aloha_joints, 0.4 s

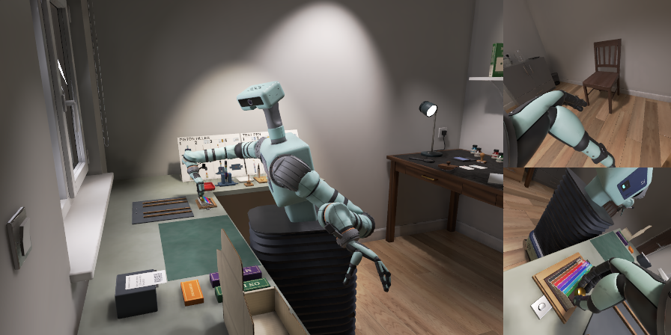R joints 34 78 -24 79 156 -117 -69, 426 -442 43, 1 1 -100, -37 93 1, 13, tips 13 25 105, 20 51 105, 6 52 105. L joints -40 7 77 138 55 -118 147, -47 627 116, 22 52 -82, 91 -42 -2, 81, tips 13 10 103, 18 -89 104, 3 -90 105. Torso joints 169. Base. Camera 316 1463 649, -9 -97 -24, -100 9 -2
[-0.695, 0.121, 1.347, 2.410, 0.961, -2.063, 2.561, 1.00, 0.013, 0.010, 0.103, 0.018, -0.089, 0.104, 0.003, -0.090, 0.105, 0.587, 1.368, -0.414, 1.385, 2.717, -2.051, -1.200, 0.16, 0.013, 0.025, 0.105, 0.020, 0.051, 0.105, 0.006, 0.052, 0.105, 0.169, 0.000, 0.000, 0.000]

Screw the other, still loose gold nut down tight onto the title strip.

[-0.696, 0.120, 1.348, 2.410, 0.962, -2.061, 2.560, 1.00, 0.013, 0.010, 0.103, 0.018, -0.089, 0.104, 0.003, -0.089, 0.105, 0.550, 1.384, -0.390, 1.408, 2.690, -1.979, -1.163, 0.00, 0.013, 0.032, 0.103, 0.020, 0.047, 0.105, 0.006, 0.047, 0.105, 0.169, 0.000, 0.000, 0.000]
